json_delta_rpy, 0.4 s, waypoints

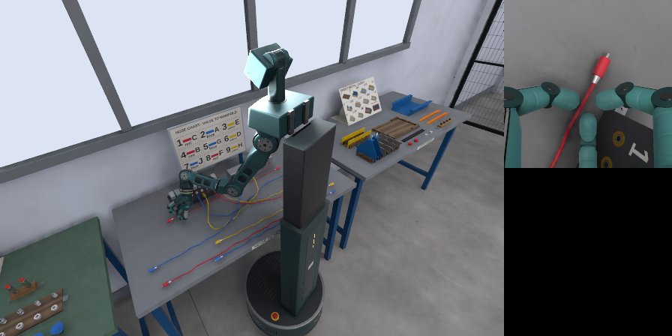R 483 322 30, 35 44 -83, 94 -20 28, 21, tips 0 -19 137, 16 9 137, -16 9 137. Base. Camera -491 653 1030, 57 -55 -62, -73 -68 -8

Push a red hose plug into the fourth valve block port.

{"arm": {"position": {"x": 7.8, "y": 13.4, "z": -3.9}, "rotation": {"roll": -0.1, "pitch": 0.1, "yaw": -0.9}, "thumb": {"thumb_x": 0.0, "thumb_y": 0.2, "thumb_z": -0.5}, "index": {"index_x": 0.0, "index_y": 0.2, "index_z": 0.1}, "middle": {"middle_x": 0.2, "middle_y": 0.1, "middle_z": 0.1}}}
